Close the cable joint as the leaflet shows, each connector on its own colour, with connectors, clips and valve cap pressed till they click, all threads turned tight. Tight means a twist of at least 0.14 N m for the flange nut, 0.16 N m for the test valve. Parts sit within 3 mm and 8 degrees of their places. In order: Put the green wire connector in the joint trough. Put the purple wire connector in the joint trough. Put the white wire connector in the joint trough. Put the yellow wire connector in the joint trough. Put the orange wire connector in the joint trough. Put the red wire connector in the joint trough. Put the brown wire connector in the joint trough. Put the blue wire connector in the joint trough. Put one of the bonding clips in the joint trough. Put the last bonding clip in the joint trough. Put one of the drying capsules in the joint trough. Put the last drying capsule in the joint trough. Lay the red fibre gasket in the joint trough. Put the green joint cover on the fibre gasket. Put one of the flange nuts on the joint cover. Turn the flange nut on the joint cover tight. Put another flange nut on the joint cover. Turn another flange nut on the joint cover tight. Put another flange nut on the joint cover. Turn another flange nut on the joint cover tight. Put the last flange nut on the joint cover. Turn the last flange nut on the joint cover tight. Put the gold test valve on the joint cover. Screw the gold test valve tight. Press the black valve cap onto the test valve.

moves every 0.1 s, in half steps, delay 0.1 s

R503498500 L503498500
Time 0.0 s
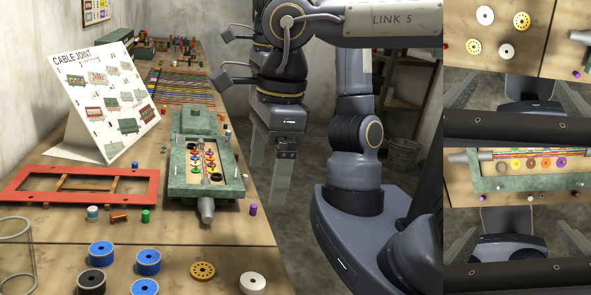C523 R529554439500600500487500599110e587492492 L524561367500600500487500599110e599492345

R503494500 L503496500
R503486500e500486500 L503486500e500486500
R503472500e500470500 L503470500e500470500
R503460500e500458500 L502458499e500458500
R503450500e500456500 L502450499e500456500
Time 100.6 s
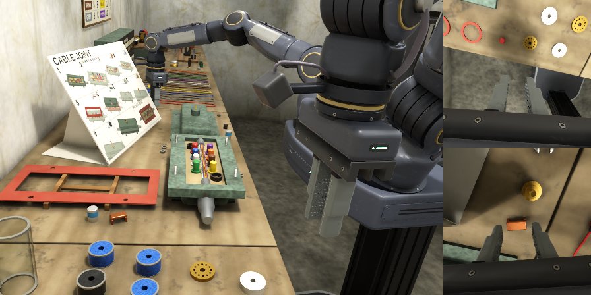C523 R450598584500600499459501591041e522519561 L534554330501600500478500598023e592460369

hold
hold
R503496497
hold
hold
hold
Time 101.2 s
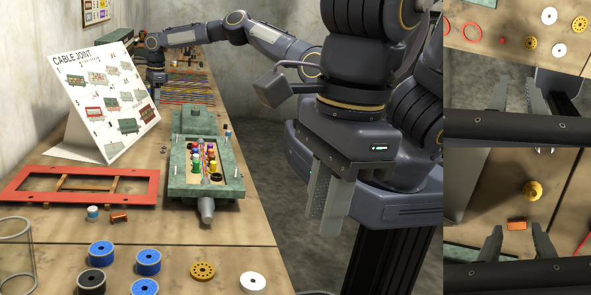C523 R450598583500600499459501591041e522518561 L534554330501600500478500598023e592460369

R502506499501498502500
R504514499501496502500
R504522499
R503522500
R502518499
R502512499
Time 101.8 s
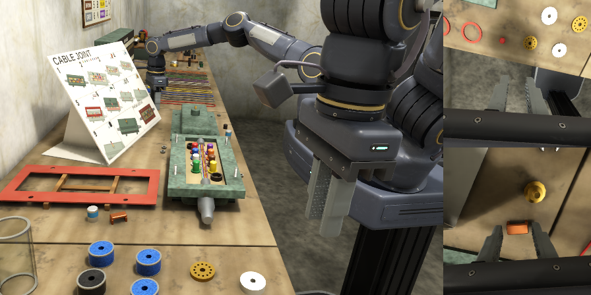C523 R450602584500600500457500590041e522520562 L534554330501600500478500598023e592460369

R502506499
hold
hold
R502496499500500500478
hold
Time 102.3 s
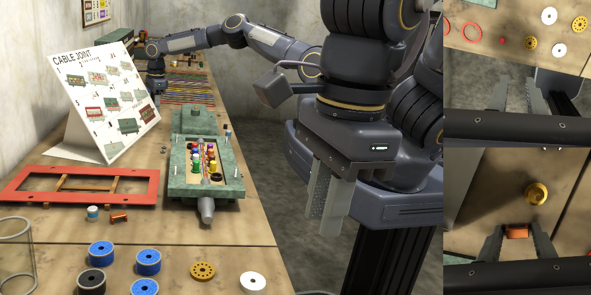C523 R450604584500600500457500590041e521521562 L534554330501600500478500598023e592460369

hold
hold
hold
hold
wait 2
R503482497
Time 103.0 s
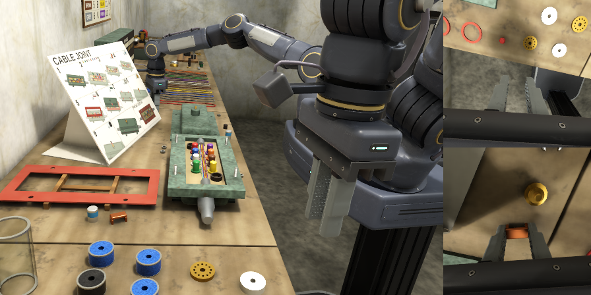C523 R450604583500600500457500590030e521521562 L534554330501600500478500598023e592460369

R506464495
R512446480500494500500
R520438459500486500500
R530440437500478500500e535430504
R539452419500472500500e539430503
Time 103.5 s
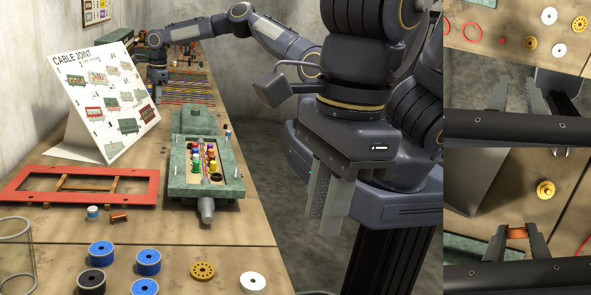C523 R452593578499600500451500587030e525512562 L534554330501600500478500598023e592460369

R545464408500470500500e537434497
R547474402499468498500e532442491
R547482402499468498500
R547488402500466500500
R547490402500468500500
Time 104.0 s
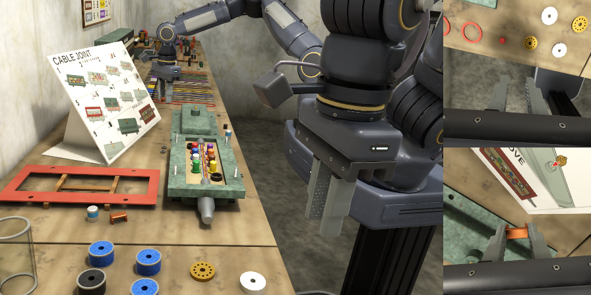C523 R464586553500600500429499570030e534495561 L534554330501600500478500598023e592460369

R547490402499468498500
R547490402499466498500e508474485
R547492404499466498500e507480486
R546492403498468501500e500482482
R546494400500468500500
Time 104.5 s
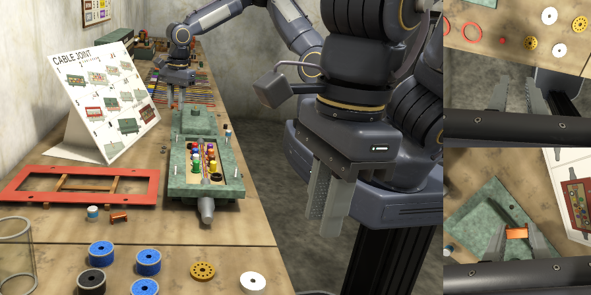C523 R476584528500600500411500545030e538486556 L534554330501600500478500598023e592460369

R546494403499468498500
R547496402499466498500
R547496404500468500500
R547498402500466500500e475500474
R546500403500466500500e468506475
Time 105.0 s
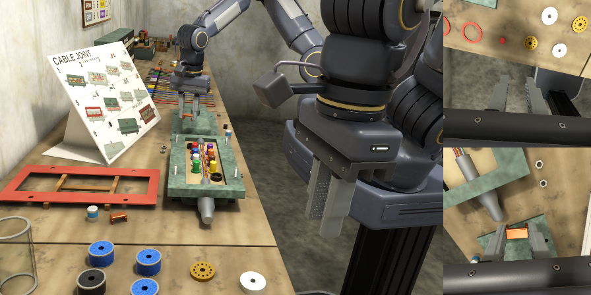C523 R488583502500600500401500517030e535482549 L534554330501600500478500598023e592460369

R545504408499468498500e462510472
R539508422499474498500e464510470
R530514437498480501500e467514473
R520520462498488501500
R511522482500494500500
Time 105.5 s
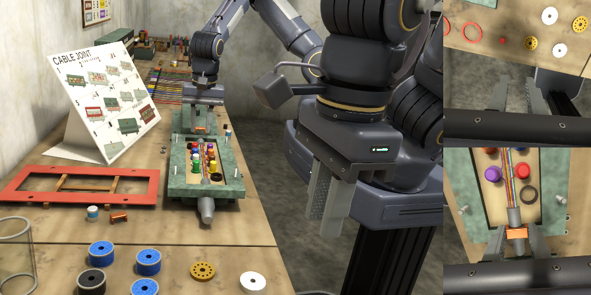C523 R497585481499600500400499493030e526484542 L534554329501600500478500598023e592460369

R506514495
hold
hold
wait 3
R498500504
hold
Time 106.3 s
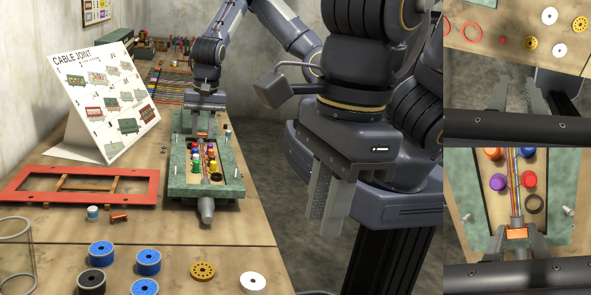C523 R498588480500600500400500492030e523486540 L534554329501600500478500598023e592460369

hold
hold
R503502500
R503506500
R503510500
R501512502
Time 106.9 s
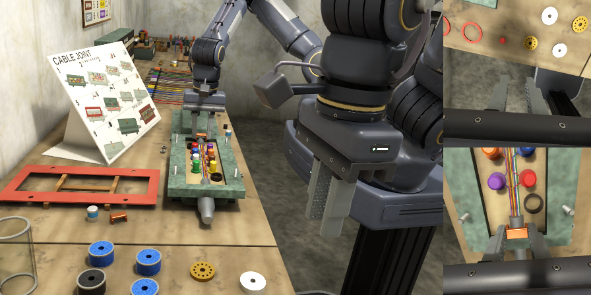C523 R498589480500600500400500492030e523486540 L534554329501600500478500598023e592460369

R501512502
R503514500
R503518500
R503522500
R503532500
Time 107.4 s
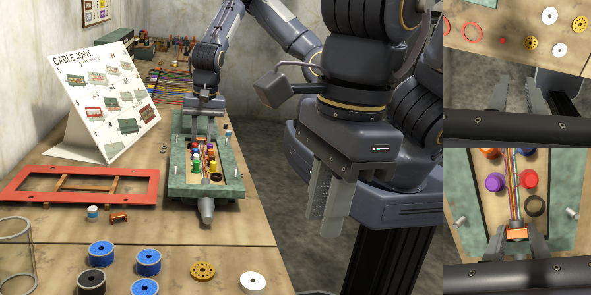C523 R498592480499600500400500491030e521488539 L535554329500600500478500598023e592460369

R503538500499500498500
R503540500
R501534502
R501520502
R501508502
